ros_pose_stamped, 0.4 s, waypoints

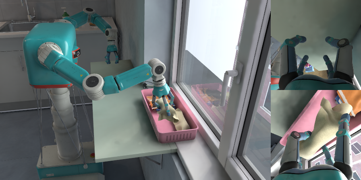R 585 -476 127, 22 1 -98, 98 4 22, 37, tips 0 -24 123, 82 0 120, 0 26 124, -77 0 121. L 371 246 89, -1 -35 -94, 85 49 -19, 69, tips 0 41 123, 42 0 123, 0 -41 123, -41 0 123. Base. Camera 305 -1492 768, 12 88 -47, 99 -14 -1
right_pose: {position: {x: 0.5850, y: -0.4761, z: 0.1266}, orientation: {x: 0.690, y: 0.715, z: 0.079, w: 0.076}}
right_gripper: {position: 0.0371}
right_thumb: {thumb_x: 0.0000, thumb_y: -0.0241, thumb_z: 0.1232}
right_index: {index_x: 0.0816, index_y: 0.0000, index_z: 0.1197}
right_middle: {middle_x: 0.0000, middle_y: 0.0264, middle_z: 0.1236}
right_ring: {ring_x: -0.0773, ring_y: 0.0000, ring_z: 0.1210}
left_pose: {position: {x: 0.3708, y: 0.2456, z: 0.0888}, orientation: {x: 0.478, y: 0.860, z: -0.156, w: 0.083}}
left_gripper: {position: 0.0693}
left_thumb: {thumb_x: 0.0000, thumb_y: 0.0413, thumb_z: 0.1228}
left_index: {index_x: 0.0416, index_y: 0.0000, index_z: 0.1228}
left_middle: {middle_x: 0.0000, middle_y: -0.0414, middle_z: 0.1228}
left_ring: {ring_x: -0.0414, ring_y: 0.0000, ring_z: 0.1231}
base: {forward: 0.0000, left: 0.0000, turn_left: 0.000}

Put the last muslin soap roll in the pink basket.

right_pose: {position: {x: 0.6119, y: -0.4717, z: 0.1041}, orientation: {x: 0.690, y: 0.716, z: 0.075, w: 0.073}}
right_gripper: {position: 0.0223}
right_thumb: {thumb_x: 0.0000, thumb_y: -0.0054, thumb_z: 0.1144}
right_index: {index_x: 0.0848, index_y: 0.0000, index_z: 0.1174}
right_middle: {middle_x: 0.0000, middle_y: -0.0014, middle_z: 0.1100}
right_ring: {ring_x: -0.0751, ring_y: 0.0000, ring_z: 0.1221}
left_pose: {position: {x: 0.3709, y: 0.2457, z: 0.0887}, orientation: {x: 0.478, y: 0.860, z: -0.156, w: 0.083}}
left_gripper: {position: 0.0696}
left_thumb: {thumb_x: 0.0000, thumb_y: 0.0415, thumb_z: 0.1229}
left_index: {index_x: 0.0419, index_y: 0.0000, index_z: 0.1229}
left_middle: {middle_x: 0.0000, middle_y: -0.0416, middle_z: 0.1227}
left_ring: {ring_x: -0.0417, ring_y: 0.0000, ring_z: 0.1231}
